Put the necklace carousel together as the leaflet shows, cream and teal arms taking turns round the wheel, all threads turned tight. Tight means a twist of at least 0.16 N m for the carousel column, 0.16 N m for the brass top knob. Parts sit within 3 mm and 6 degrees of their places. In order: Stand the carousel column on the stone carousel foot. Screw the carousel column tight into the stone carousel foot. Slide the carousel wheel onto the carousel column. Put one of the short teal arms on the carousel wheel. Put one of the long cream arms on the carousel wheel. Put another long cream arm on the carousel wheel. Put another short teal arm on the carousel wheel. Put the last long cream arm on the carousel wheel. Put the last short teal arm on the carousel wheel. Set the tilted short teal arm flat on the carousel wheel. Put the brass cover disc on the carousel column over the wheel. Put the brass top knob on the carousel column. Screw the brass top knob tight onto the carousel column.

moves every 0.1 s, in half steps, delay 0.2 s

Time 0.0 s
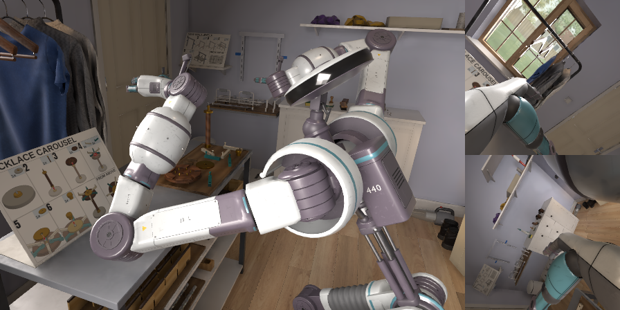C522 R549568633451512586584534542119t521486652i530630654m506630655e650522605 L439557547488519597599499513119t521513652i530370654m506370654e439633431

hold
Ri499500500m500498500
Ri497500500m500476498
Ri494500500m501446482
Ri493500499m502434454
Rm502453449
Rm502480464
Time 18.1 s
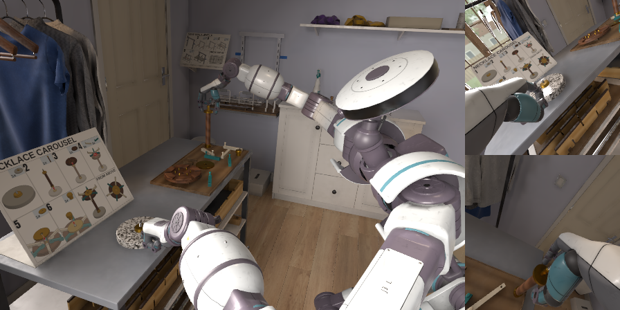C522 R477611675500600500411500546039t522517653i522598655m508554593e606592638 L457661450481597516576525440000t545404617i540362649m507451581e541617323

Rt500502500i500498500m500500499
Rt500503500i500497500m500500501 Li500509503
Rt500502501i500496501 Li500510503
hold
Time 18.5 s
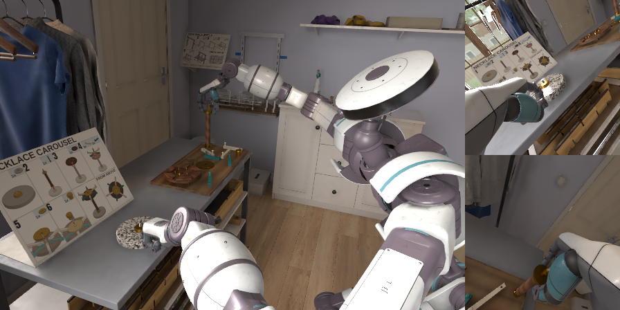C522 R476611675500600500411500546031t522522653i522593655m508554592e605592638 L456662450480597516576525440000t545404617i540362649m507451581e541617323

Rt500504500i501495500
Rt500502499i501496499 Li500511504
Rt501512498i502487497m500500498
Rt502521496i503478495m500499496
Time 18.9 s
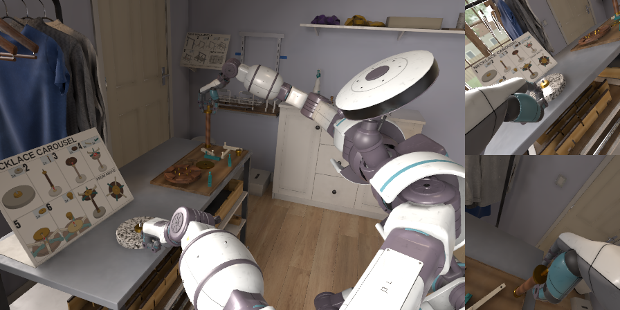C522 R476611675500600500411500546027t521524653i522589655m508554593e605592638 L456662450481597516576525440000t545404617i540362648m507451581e541617323

Rt502527494i503474493 Li499512504
Rm500500496 Li499512505
Rt502527493m500500496
Ri504475493m500500496
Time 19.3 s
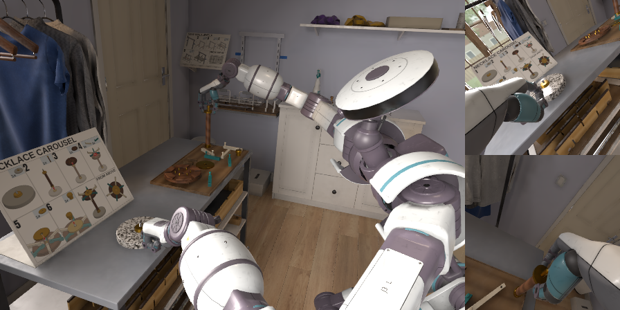C522 R476612675500600500411500546024t521525653i522587654m509554589e605592638 L456661450480597516576525440000t545404617i540362649m507451581e541617323

Rm500500496 Li499512504
hold
Rt502526494m500500496
hold
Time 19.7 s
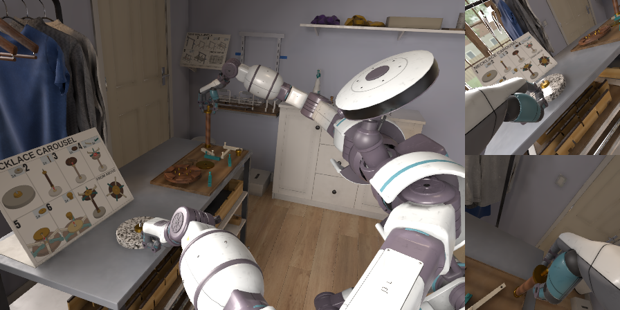C522 R476612675500600500411500546024t521526653i522587654m509554584e605592638 L456661450480597517576526440000t545404617i540363650m507451581e541617323

Rm500501497 Li500512504
R494502499
hold
Rm500501499
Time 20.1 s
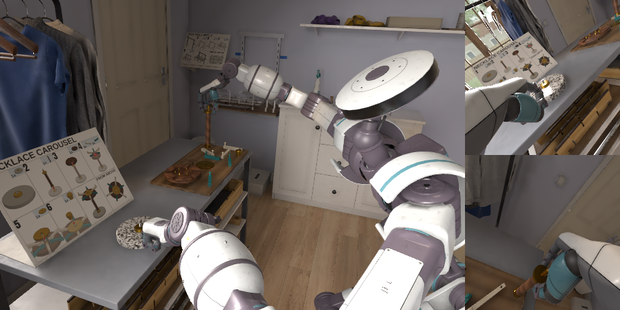C522 R476612675500600500411500546025t521526653i522587654m509555580e605592638 L456661450480597517576526440000t545404617i540363650m507451581e541617323

Li499513504
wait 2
R498482500 Li499513503
R498462500
R495444495
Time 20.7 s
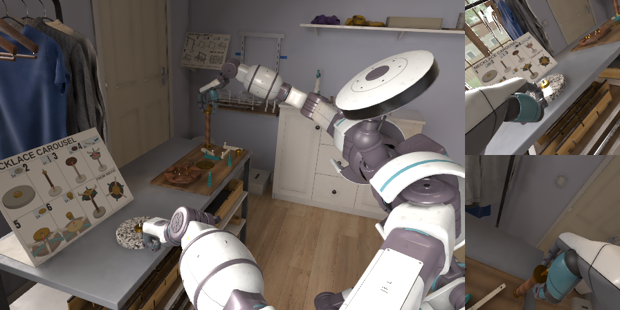C522 R476611675501600500411501546025t521526653i522587654m509556579e604592638 L456661450480597516576526440000t545404617i540363649m507451581e541617323

R493440485500498500500 Li499514504
R490448463500496500500 Li499515505
R488464441500494500500
R484480416500492500500
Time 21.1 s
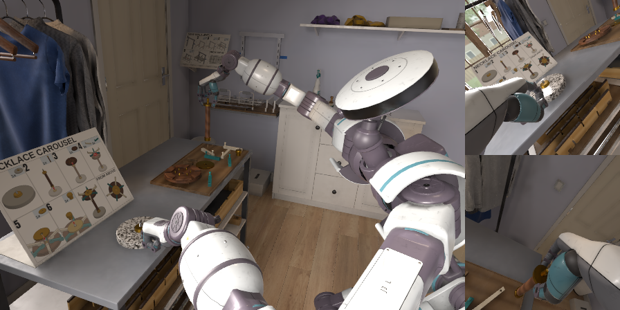C522 R475600672500600500410500544025t521526653i522587654m509556579e600591638 L456661450480597516576525440000t545404617i540364649m507451581e540617323

R478492396500490500500t504527493e494496499
R474498385500488498500e490496500
R476500380500488498500e486496498
R476502380500488498500e479500497 Li499514505
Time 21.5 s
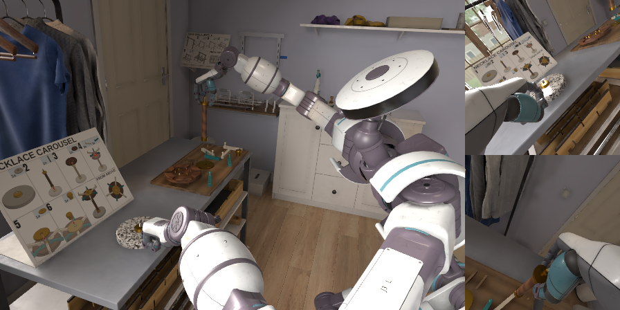C522 R472597653500600500408500539025t522526653i522587654m509556579e599591637 L456661450480597516576525440000t545404617i540364649m507451581e540617323

R476500380498488500500e475500496
R474500383498488500500t502526494e471500497
R474498383498488500500e464498494 Li499515505
R474498381500488498500e458498491
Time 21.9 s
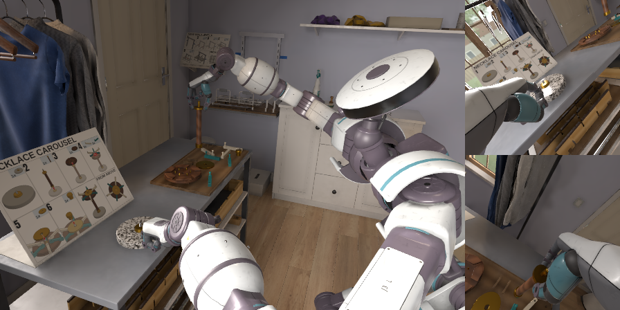C522 R467597629500600501405500531025t522526653i522587654m509556579e594591637 L456661450480597516576526440000t545404617i540364650m507451581e541617323

R476500380500488498500e454494490
R476500380498488498500
R476500382498488500500
R476500384498488500500
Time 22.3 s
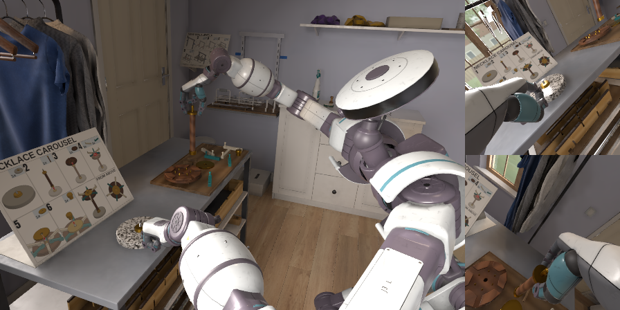C522 R462597604500600501403500523025t522526653i522587654m509556579e585590635 L456661450480597517576526440000t545404617i540364650m507451581e540617323

R474500383500488500500
R474500383500488498500e439492478
R474500381500488498500e434488473 Li499515504
R476498382498488500500e436488470
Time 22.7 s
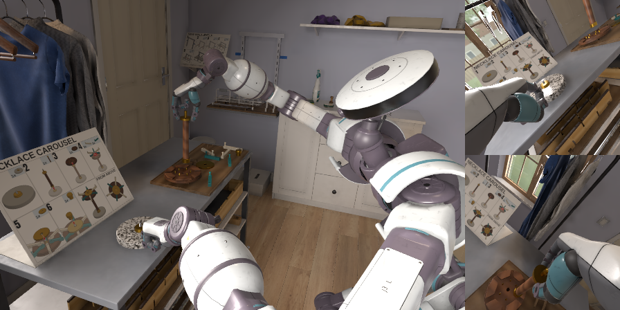C522 R458596581500600501401500515025t522526653i522587654m509556579e573590630 L456661450480597516576526440000t545404617i540364650m507451581e541617323

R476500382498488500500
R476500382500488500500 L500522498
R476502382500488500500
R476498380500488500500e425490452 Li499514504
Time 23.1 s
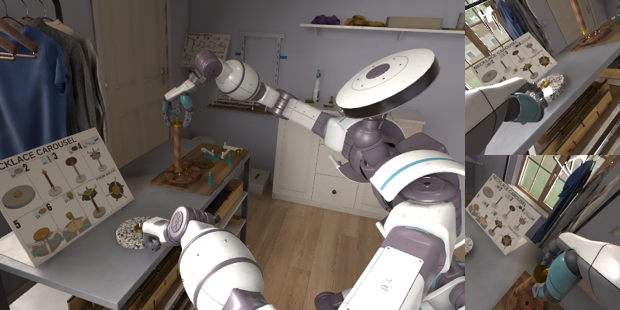C522 R453596557500600500400500506025t522526653i522587654m509556579e559588624 L456661450480597516576526440000t545404617i540364650m507451581e541616323

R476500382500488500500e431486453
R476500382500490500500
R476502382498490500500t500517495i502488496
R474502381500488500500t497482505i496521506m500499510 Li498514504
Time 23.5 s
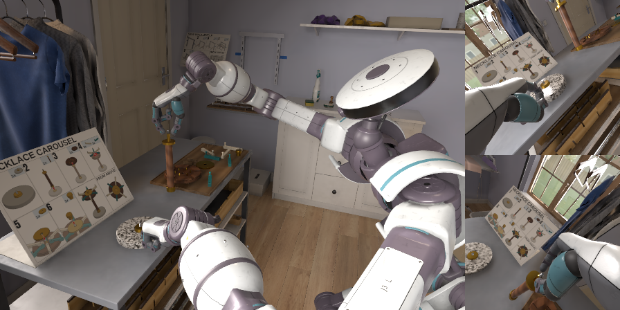C522 R449596533500600501400500498000t524547648i526565649m509556579e544586614 L456661450480597516576526440000t545404617i540364649m507451581e540617323

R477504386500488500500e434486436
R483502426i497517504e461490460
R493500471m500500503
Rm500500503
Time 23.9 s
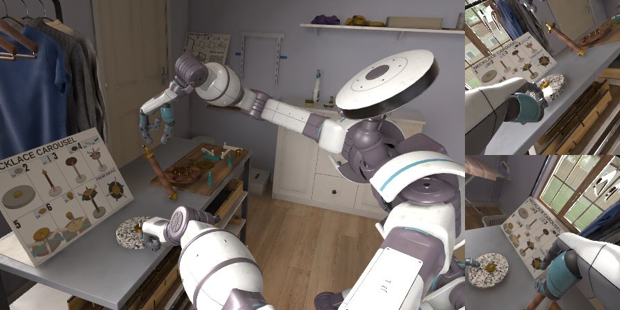C522 R445596511500600501400500491018t521531653i523585655m509555588e531584602 L456661450481597516576525440000t545404617i540364649m507451581e540617323

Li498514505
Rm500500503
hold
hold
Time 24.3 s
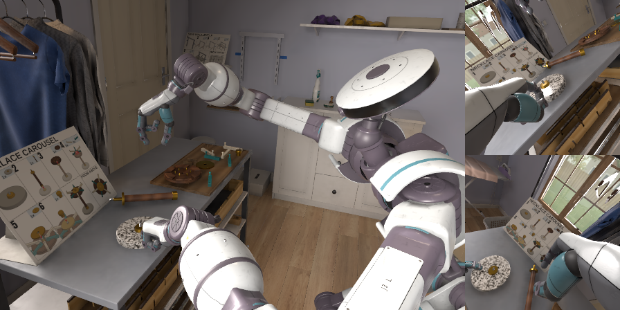C522 R445596511500600500400500492021t521529653i522587655m509554592e531584602 L456661450480597516576525440000t545404617i540364650m507451581e540617323

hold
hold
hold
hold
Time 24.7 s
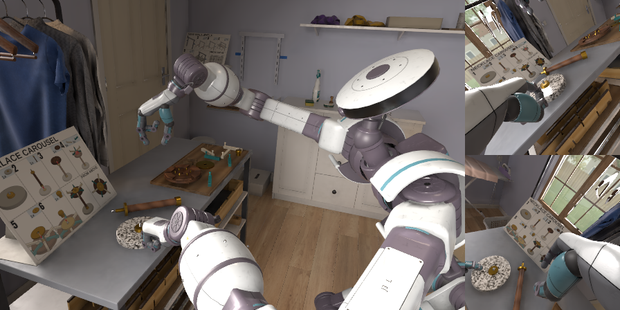C522 R445596511500600500400500492021t521529653i522587655m509554593e531584602 L456661450480597516576525440000t545404617i540364650m507451581e540617323

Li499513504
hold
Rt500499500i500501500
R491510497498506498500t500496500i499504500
